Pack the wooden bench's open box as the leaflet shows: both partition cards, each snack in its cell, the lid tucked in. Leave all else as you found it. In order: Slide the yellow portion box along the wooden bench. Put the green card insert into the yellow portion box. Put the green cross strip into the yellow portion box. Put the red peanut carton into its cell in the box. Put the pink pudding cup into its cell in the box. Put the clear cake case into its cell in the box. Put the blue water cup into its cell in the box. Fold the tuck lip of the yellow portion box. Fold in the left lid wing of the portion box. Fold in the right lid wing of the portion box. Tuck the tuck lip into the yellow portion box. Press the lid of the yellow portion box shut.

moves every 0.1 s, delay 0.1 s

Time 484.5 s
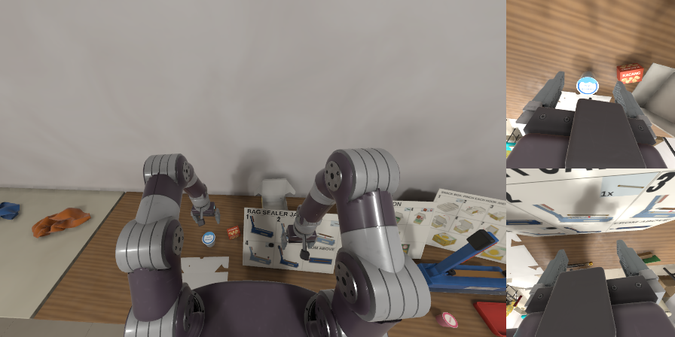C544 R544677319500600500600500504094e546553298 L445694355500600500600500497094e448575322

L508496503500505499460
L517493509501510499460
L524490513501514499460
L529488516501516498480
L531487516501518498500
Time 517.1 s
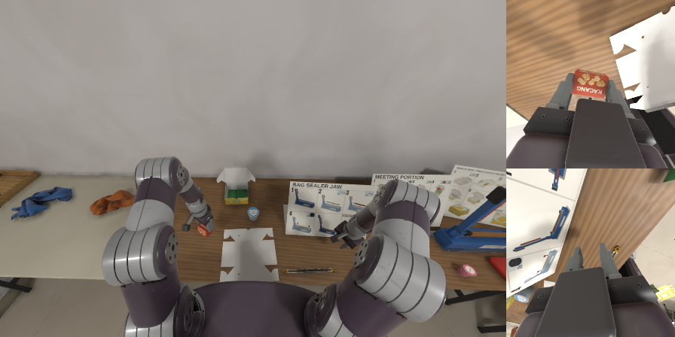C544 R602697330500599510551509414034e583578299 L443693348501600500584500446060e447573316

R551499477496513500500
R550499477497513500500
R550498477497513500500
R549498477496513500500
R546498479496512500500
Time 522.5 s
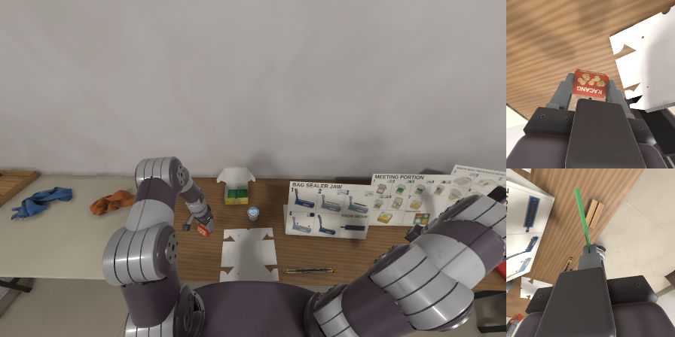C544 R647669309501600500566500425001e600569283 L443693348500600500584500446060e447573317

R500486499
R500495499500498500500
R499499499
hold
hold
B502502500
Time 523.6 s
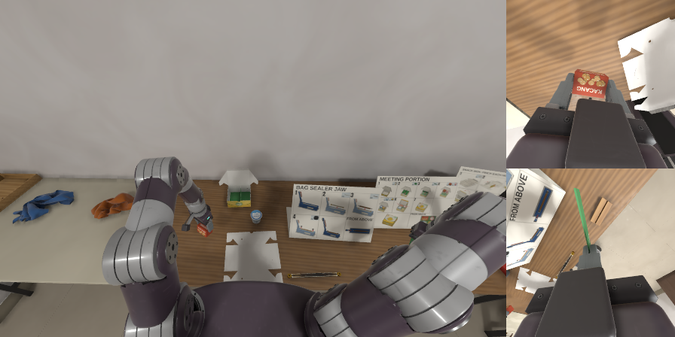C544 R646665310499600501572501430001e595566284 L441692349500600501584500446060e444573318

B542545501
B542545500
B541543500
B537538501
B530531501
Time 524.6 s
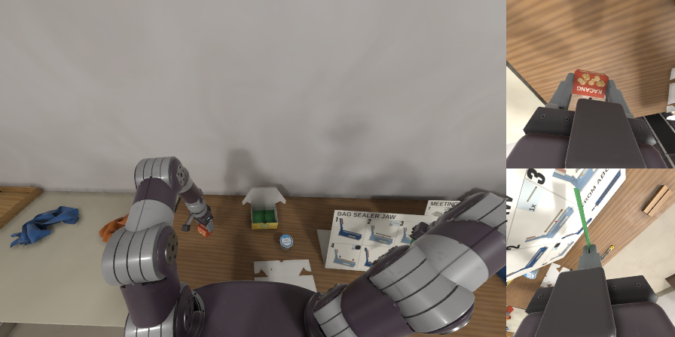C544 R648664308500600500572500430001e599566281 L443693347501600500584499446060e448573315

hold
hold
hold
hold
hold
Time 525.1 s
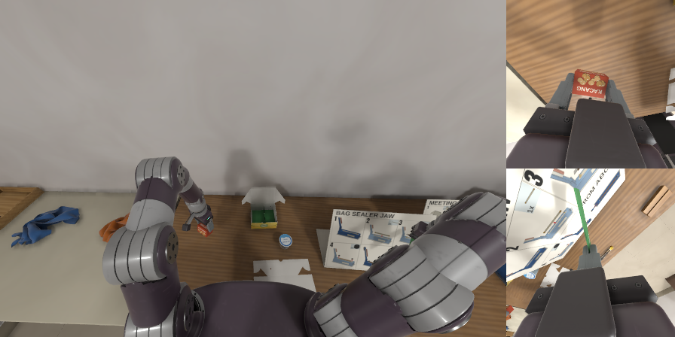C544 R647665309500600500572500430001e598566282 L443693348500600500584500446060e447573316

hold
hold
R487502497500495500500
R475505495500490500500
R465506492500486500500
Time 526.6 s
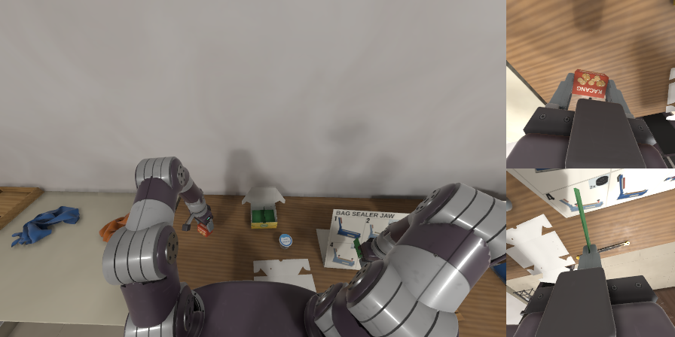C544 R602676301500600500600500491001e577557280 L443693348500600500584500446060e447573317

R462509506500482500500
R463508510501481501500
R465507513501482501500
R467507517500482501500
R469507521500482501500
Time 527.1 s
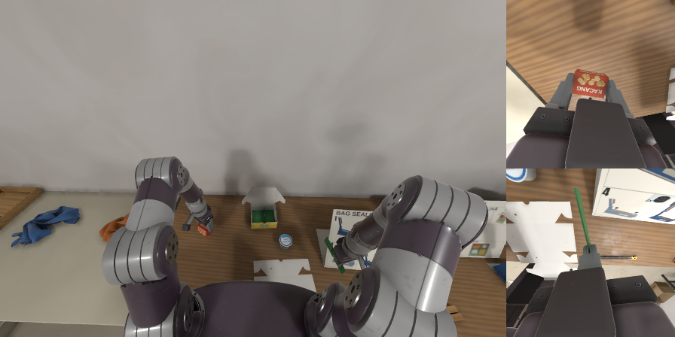C544 R582681305501600500597499526001e568558285 L443693348500600500584500446060e447573317

R469507526501481501500
R471507529501482501500
R471507533501482501500
R472506534500482501500
R472506536501481501500
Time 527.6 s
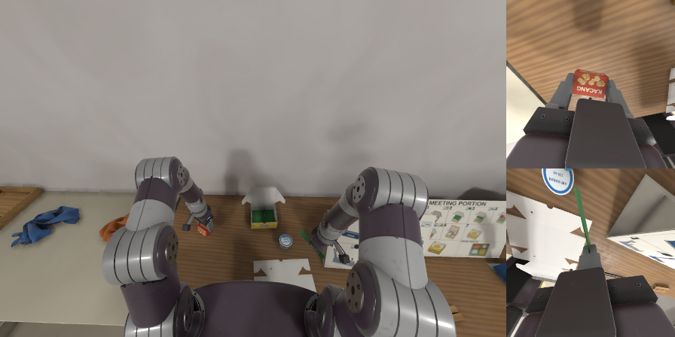C544 R566685319501600500583499556001e559562296 L443693348500600500584500446060e447573317

R473506535501482501500
R472506536501482501500
R472506535501482501500
R472506536501481501500
R473506536500481501500
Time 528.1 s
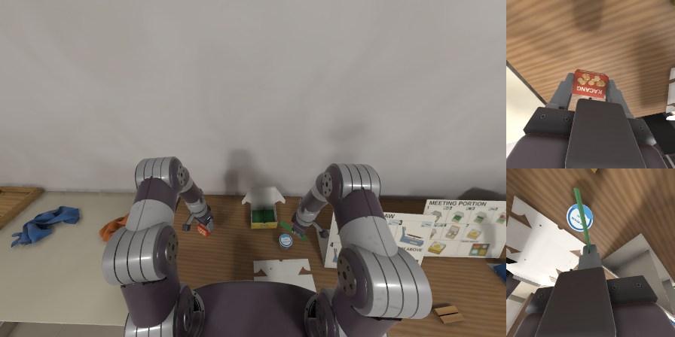C544 R551689338501600500559500581001e550569307 L443693348500600500584500446060e447573316

R473506536501482501500
R472506536501482501500
R472506535501482501500
R472506535501482501500
R472506536501482501500
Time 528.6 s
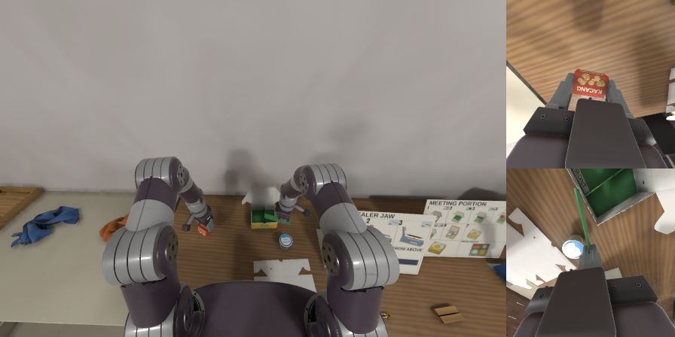C544 R536692356501600500528500596001e541578316 L443693348500600500584500446060e447573316

R474506534501482501500
R478505529501485501500
R483503522501489500500
R491501512501494500500
hold
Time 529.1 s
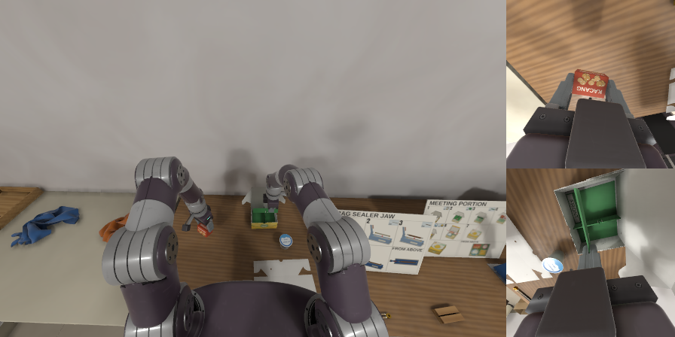C544 R523696372501600499499501600001e534589323 L443693348500600500584500446060e447573316

hold
hold
hold
hold
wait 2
R502499500
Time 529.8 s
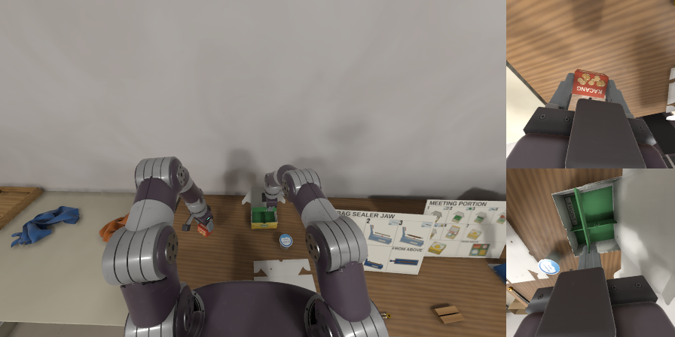C544 R523696373500600500497500600001e534590324 L443693348501600500584500446060e447573316

hold
hold
hold
R500505507
R501510514
R501514513
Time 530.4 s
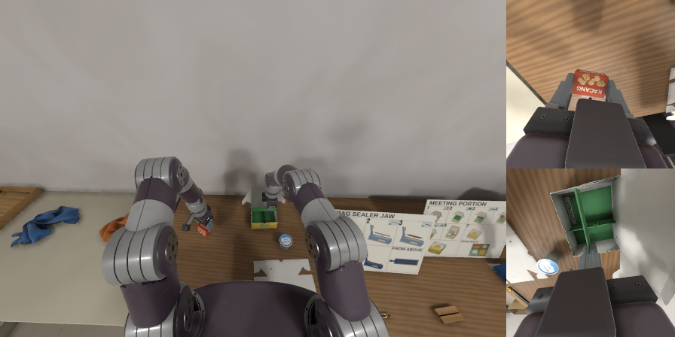C544 R523697375500600500497500600001e534592325 L443693348501600500584500446060e447573316

R501515507
R501514502
R501512499
R501512498
R501510499
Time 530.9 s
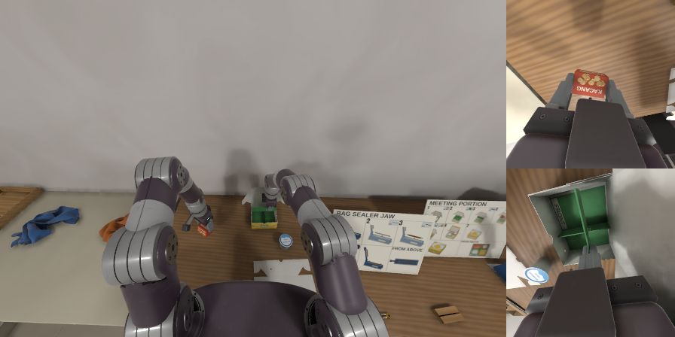C544 R523705378501600500497500600001e534600328 L443693348501600500584500446060e447573316

R501506499500499501500
hold
hold
hold
hold
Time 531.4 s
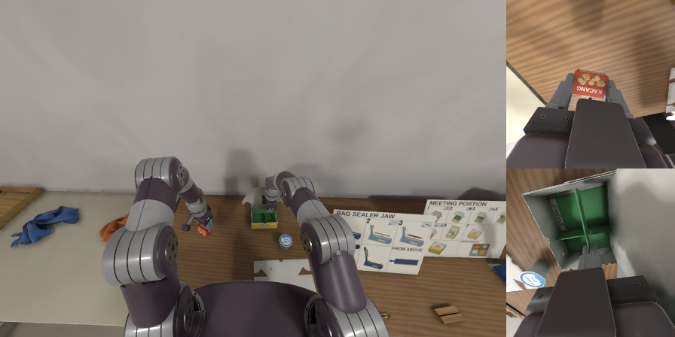C544 R523708379500600500496500600001e534603328 L443693348501600500584500446060e447573316

hold
R501501499
R501503499
R501505499
R500505499
R500504500
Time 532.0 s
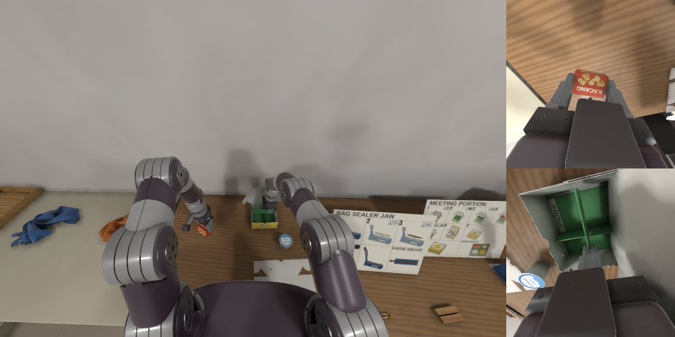C544 R523710378500600500496500600001e534604329 L443693348501600500584500446060e447573316

R500504500
R501504499
R501504499
R500504499
R500505499
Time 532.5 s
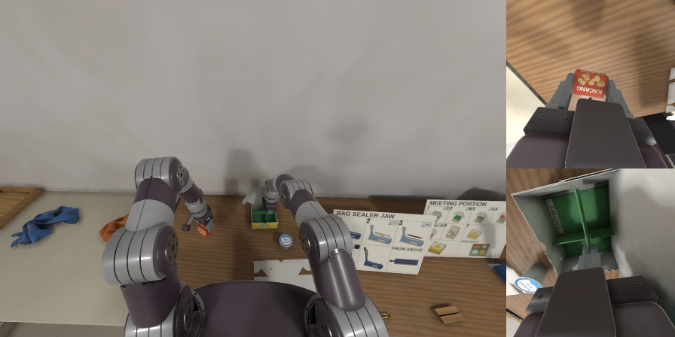C544 R523712379500600500496500600001e534607329 L443693348501600500584500446060e447573316

R500505499
R501505499
R501504500
R500504500
R500504499
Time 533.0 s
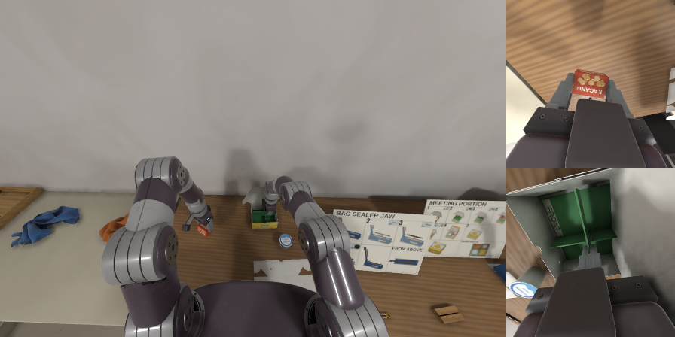C544 R523715379500600500496500600001e534609329 L443693348501600500584500446060e447573316

R500505498
R501504499
R501504499
hold
hold
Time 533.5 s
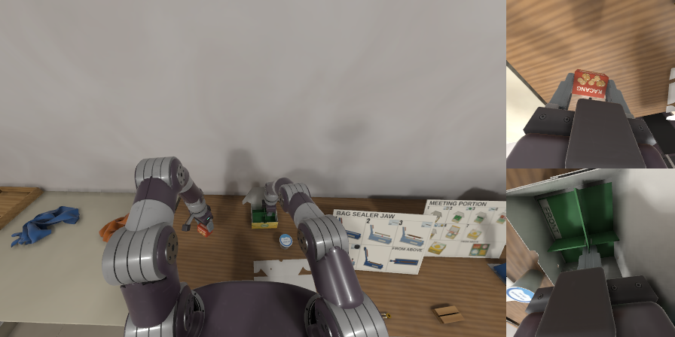C544 R523718379500600500496500600001e534612330 L443693348501600500584500446060e447573316

R500499499
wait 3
R501499499500500500515
hold
hold
R500499499
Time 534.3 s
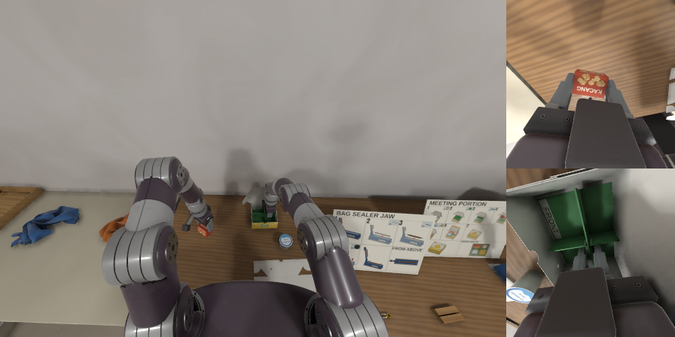C544 R523718379500600500496500600016e534612330 L443693348501600500584500446060e447573316

R500492499 L508499501501498500500
R500479499 L521499506503495500500
R501468498 L536499510505492501500
R502461497500501500500 L547499513506489501500
R510465490500504500500 L552498515507488500500
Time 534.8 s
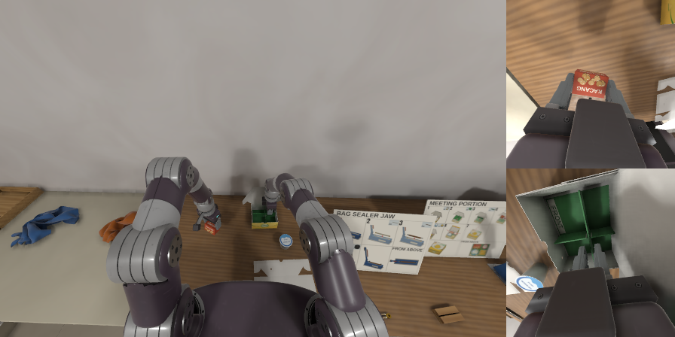C544 R524709378500600500496500600016e534605329 L454693351499600505588503453060e453573316

R523478477500509500500 L553498515507488500500
R535489469499513500500 L553499516507487500500
R543494469499516500500 L554499517508487500500
R547496480499517500500 L553499520508487499500
R549497496499516499500 L551499523508487499500
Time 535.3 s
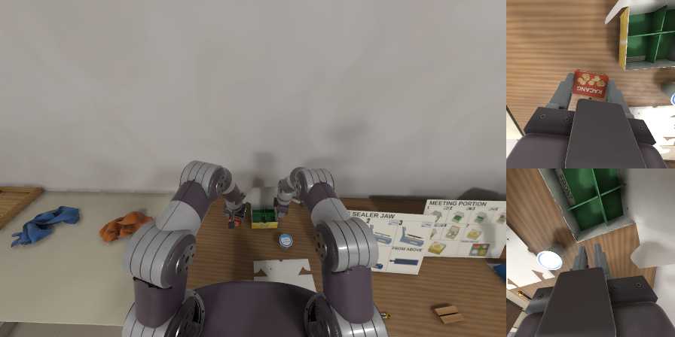C544 R539700367499600501517500599016e542589323 L482693361495598517597509476060e472576316

R545498507499514499500 L548500527508487499500
R535498512500511499500 L545500531508488499500
R523498509500508499500 L540499531507489499500
R510498504 L530498526506491499500
L519498517505494498500
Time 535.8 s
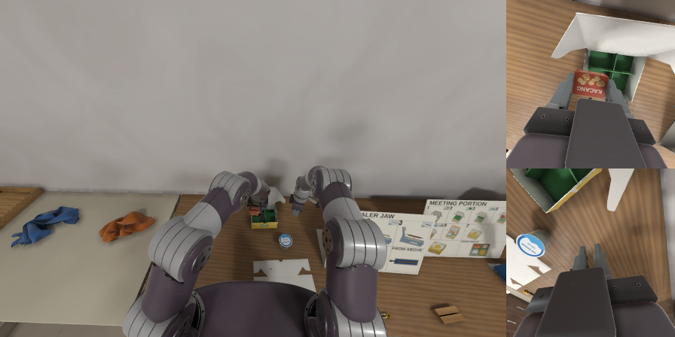C544 R557699370500600500537500593016e553589324 L505693376491596528600510500060e486587316

L508498507
hold
hold
hold
hold
hold
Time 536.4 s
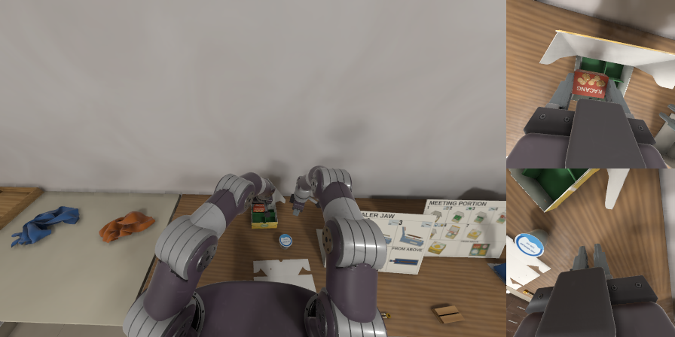C544 R557699371500600500537500593016e554590324 L509693379491595531600508504060e489590317

hold
R498498499 L497499499
hold
R498499499
hold
hold
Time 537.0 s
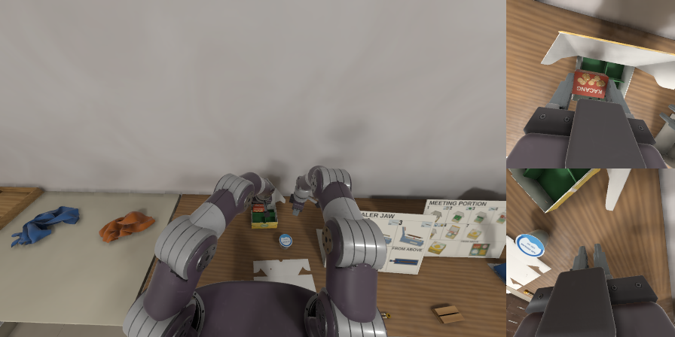C544 R557699371500600500537500593016e554589324 L508693380491595531600508504060e488590317

L501500508
L502501516
L501507515
L500513509
L499519503
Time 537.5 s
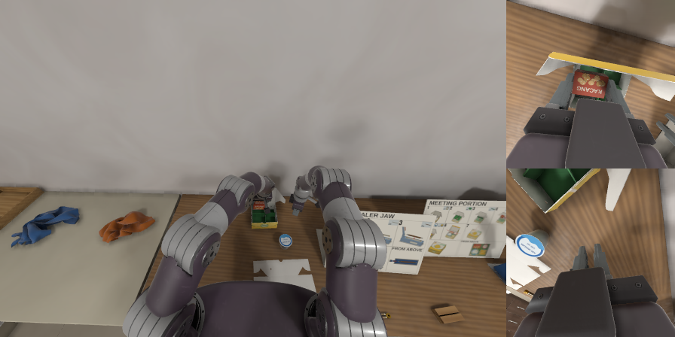C544 R557699371500600500537500593016e554589324 L509695385491595530600508504060e489595320

L499522500
L499524499
L500525499
L499521499
L499515499
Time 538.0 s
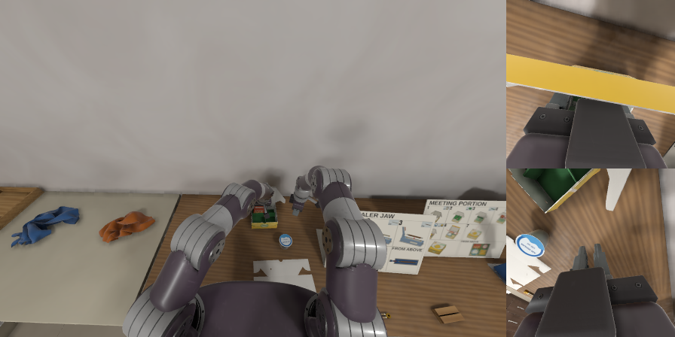C544 R557699371500600500537500593016e554589324 L509708386491595530600508504060e490605322

L499507499
hold
hold
L499498498500500501500
hold
L500499499
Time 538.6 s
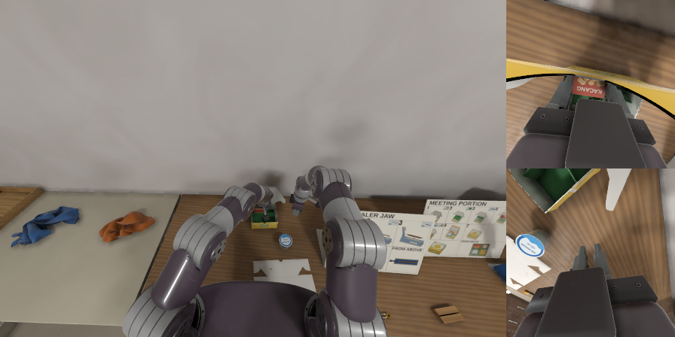C544 R557699371500600500537500593016e554589324 L509711386490595531600509504060e490609323

hold
hold
L499499499500500500510
L499499499500500500504
R499498497500501500500 L499497498
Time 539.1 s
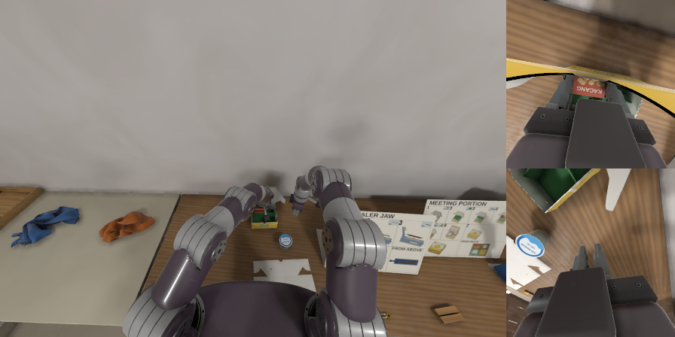C544 R557699371500600500537500593016e554589324 L509711386490595531600509504071e490609323

R500495485500505500500 L499487495
R501491471500509500500 L499475490
R502488459500513500500 L499471478501496499500
R502486451500516500500 L498473467501492499500
R502484448500518500500 L497479458500488499500
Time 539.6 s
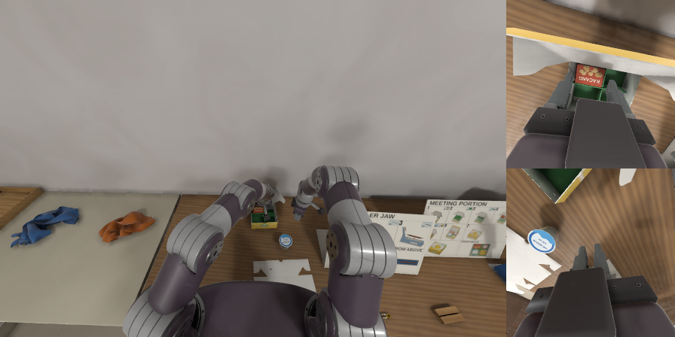C544 R558696360500600500548500588016e554582318 L509703381490595531599508506064e490600319

R503483447499518500500 L497484451500484498500
R504482448499518500500e502474469 L497488448500483498500
R504480449499518500500e502475466 L497489448500483498500
R505477451499518500500 L496489447500483498500
R506475454498517500500 L496488447500482498500
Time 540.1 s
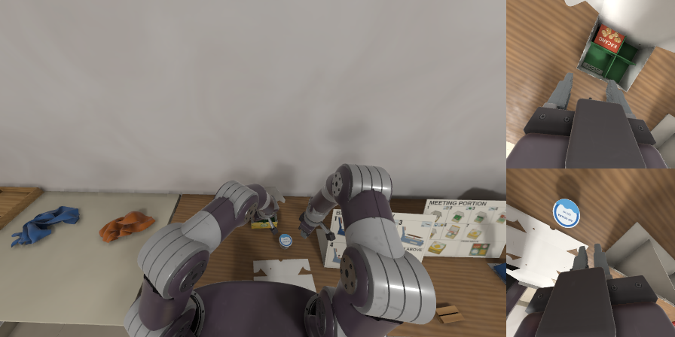C544 R560687333500600502574499567016e556567303 L508694357486594530595504532064e490585305

R505478463498515500500 L497489448499483498500
R504482472499512500500 L497489449499483498500
R502489484 L497491457500486499500
L497493468500489499500
L498497483
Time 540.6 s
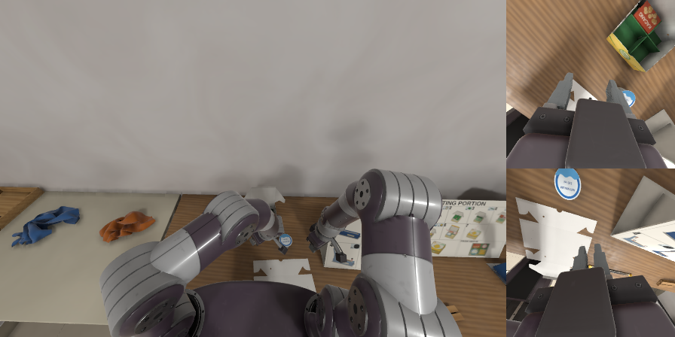C544 R563677317499600501588500548016e556556288 L507689331481595526581500558064e490576291

L499499494
L499500499499499500500
hold
hold
hold
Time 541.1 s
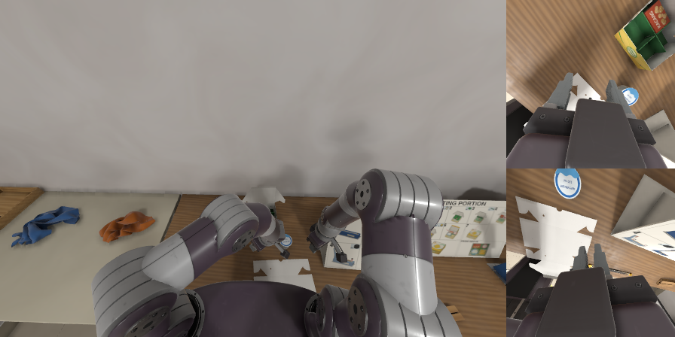C544 R563677317499600500588500548016e556556288 L507688327481595524578500563064e489575288

B500499500
L499499499 B499496500
B498492500
B498487500
B497483500
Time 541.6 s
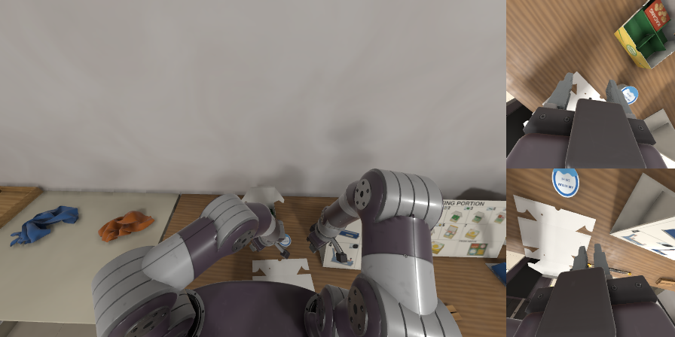C544 R563677317500600500588500548016e556556288 L507688327481595524578500563064e490575288

B496479499
B495474499
B494470499
B493466499
B492462499
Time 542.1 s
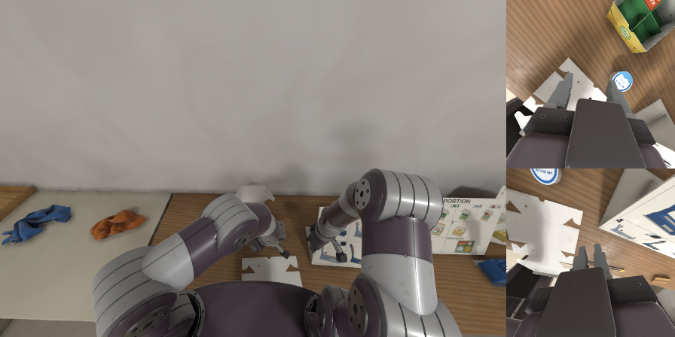C544 R563677317500600500588500548016e555556289 L507688327481595524578500563064e488575288

B491458499
B491455499
B490451499
B490448499
B489445499
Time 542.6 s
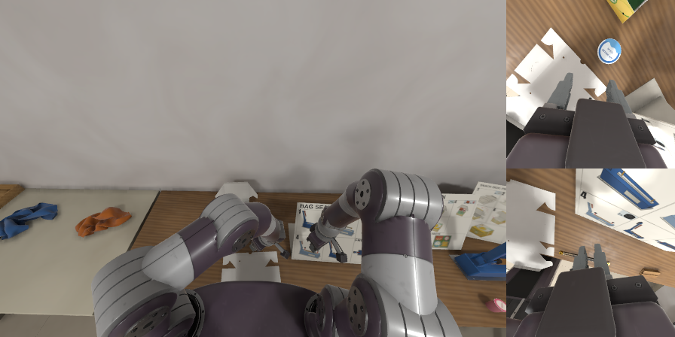C544 R563677317500600500588500548016e554556289 L507688327481595524578500563064e487575288

B488441499
B488439499
B487436498
B487435498
B486433498
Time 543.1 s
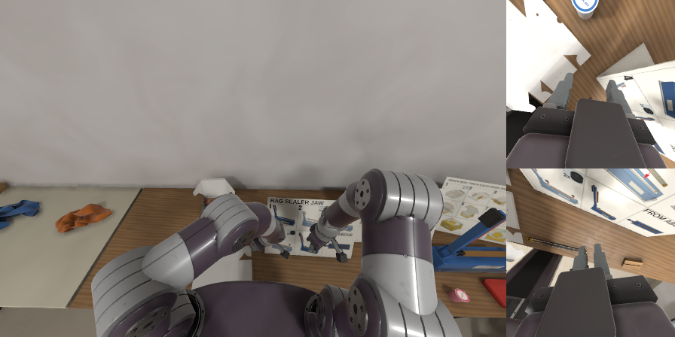C544 R563677317500600500588500548016e553556289 L507688327481595524578500563064e486575289

B486431499
B486428499
B486428498
B485426498
B485425498
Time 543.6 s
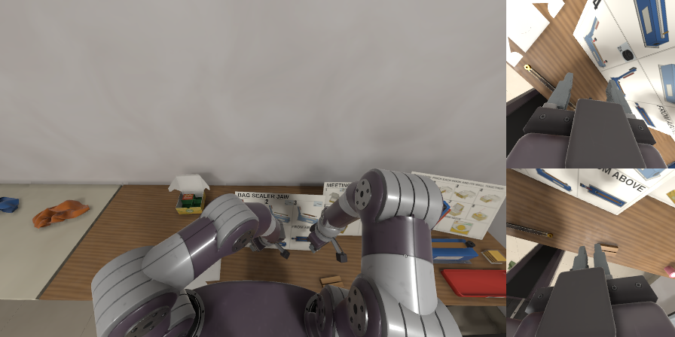C544 R563677317500600500588500548016e552556289 L507688327481595524578500563064e486575289

B485426498
B485425498
B485426498
B485425498
B485426499
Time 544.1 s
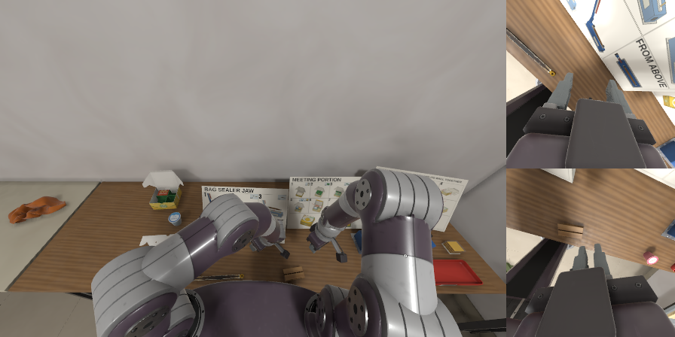C544 R563677317500600500588500548016e553556289 L507688327481595524578500563064e486575289

B485427499
B485428498
B486430498
B486430498
B487433499
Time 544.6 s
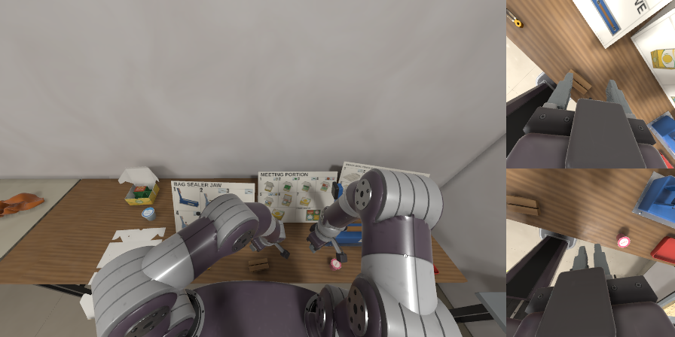C544 R563677317499600501588500548016e553556289 L507688327481595524578500563064e486575289

B487436499
B487438498
B488439498
B488441499
B489446499
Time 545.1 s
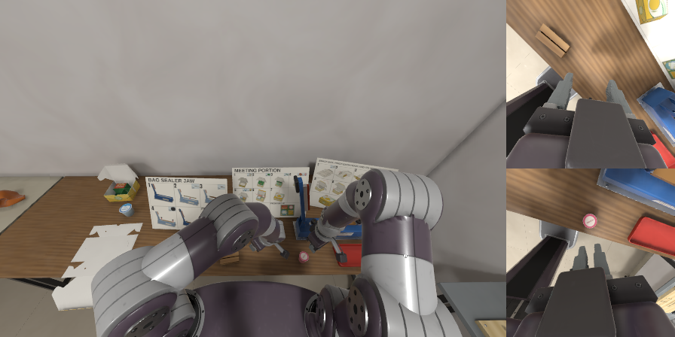C544 R563677317500600501588500548016e553556289 L507688327481595524578500563064e486575289

B490449499
B491452499
B491455499
B491460499
B492463499
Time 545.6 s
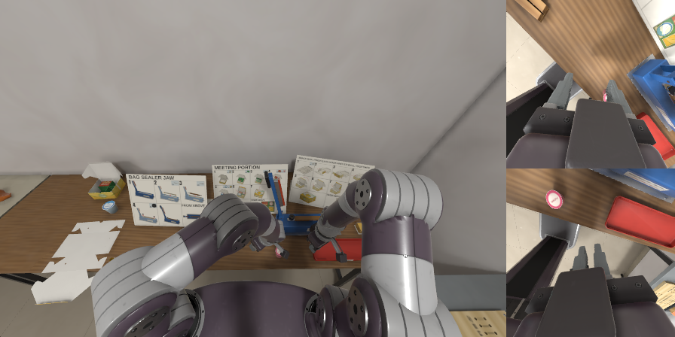C544 R562677317499600500588500548016e554556289 L507688327481595524578500563064e487575289

B494467499
B494471499
B495475499
B496479500
B497483500
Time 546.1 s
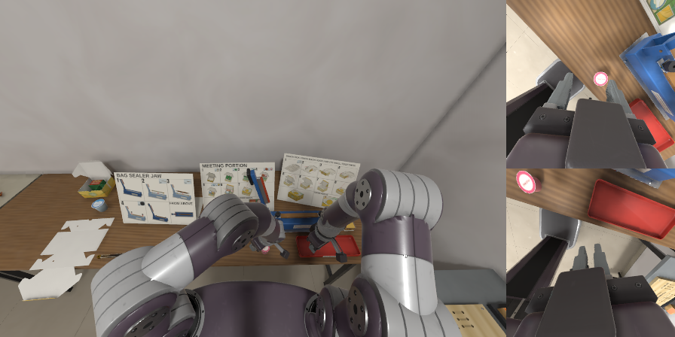C544 R562677317499600501588500548016e554556289 L507688327481595524578500563064e488575288

B497488500
B498492500
hold
hold
hold
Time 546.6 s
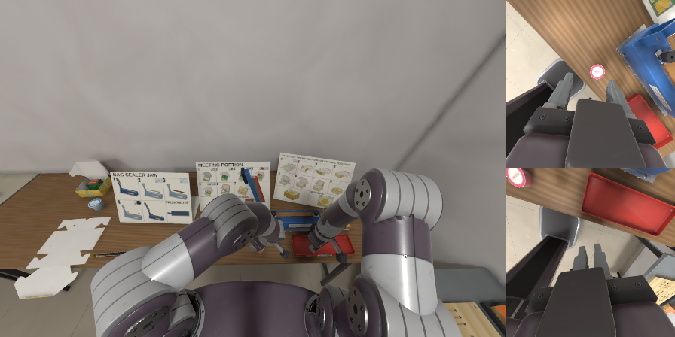C544 R562677317499600501588500548016e556556288 L507688327481595524578500563064e489575288

R510503508500502500540 L506507502500499500503
R523506517500505500540 L514514503500498500500
R535509526500507500540 L517516505500498500500
R540511530500509500522 L514514504500498500500
R542512532500509499500 L507509502
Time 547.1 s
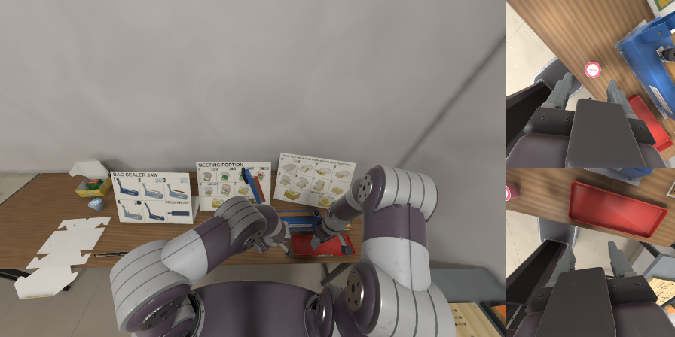C544 R574680325499600500591501541076e561560294 L512694329480595523576500565067e494580290

R541511532501509499500 L502502500
R541511531501509499500
R541510531501509499500
R543511532500509498500
R543511533500509498500
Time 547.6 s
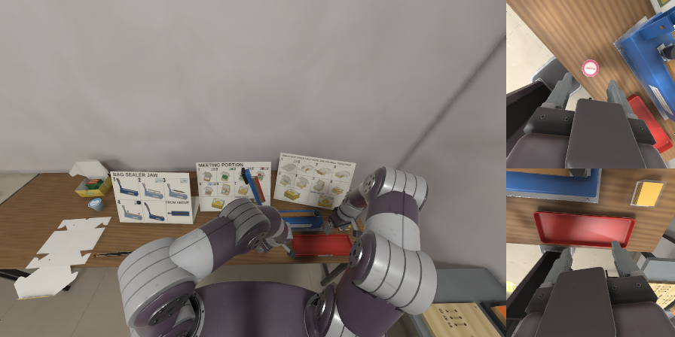C544 R596687342499600500597501526076e575572305 L514695329480595524576500565067e495582291

R542511532501509499500
R542511532501509499500
R542511532501509499500
R540511531501509499500
R534509526501508498500
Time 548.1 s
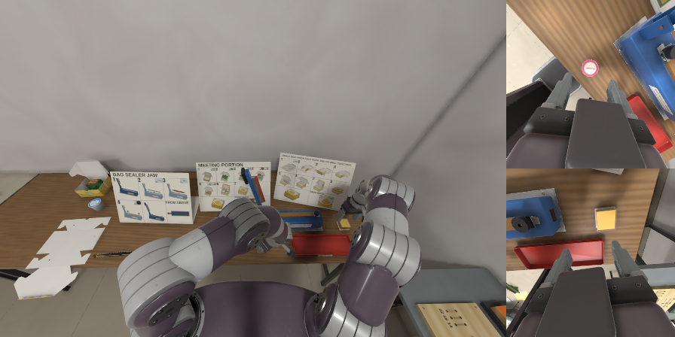C544 R619694359499600499600501509076e588590314 L513695329480595524576500565067e495582291

R526506519501506498500
R514502511
L498499499
hold
hold
